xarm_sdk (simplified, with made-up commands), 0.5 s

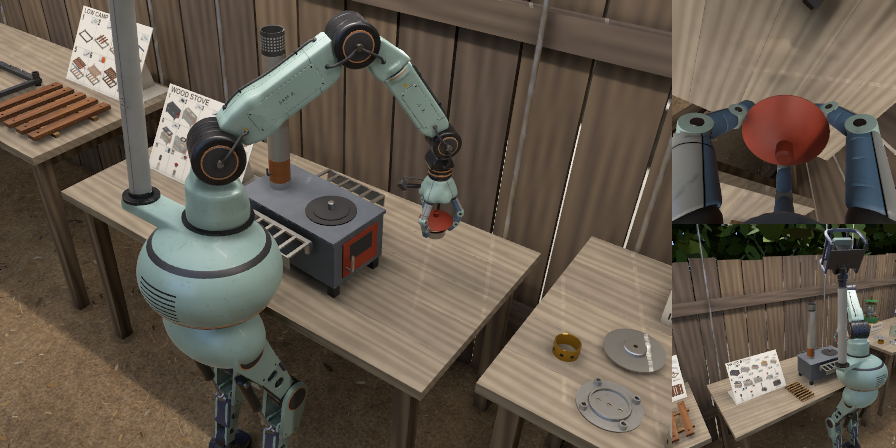R 418 -324 858, 0 -1 -100, 100 0 0, 62, tips 0 -44 146, 31 18 145, -32 18 145. Base. Camera -899 -1005 1902, 65 49 -58, 61 -79 0
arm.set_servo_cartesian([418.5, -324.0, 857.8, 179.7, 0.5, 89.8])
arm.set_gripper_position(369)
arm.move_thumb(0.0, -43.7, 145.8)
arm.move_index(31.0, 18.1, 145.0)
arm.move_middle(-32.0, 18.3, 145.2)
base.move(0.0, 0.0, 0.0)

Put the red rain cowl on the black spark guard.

arm.set_servo_cartesian([405.9, -259.6, 995.1, 180.4, 0.3, 88.8])
arm.set_gripper_position(279)
arm.move_thumb(0.0, -30.6, 143.5)
arm.move_index(15.0, 8.1, 140.0)
arm.move_middle(-16.8, 9.6, 140.6)
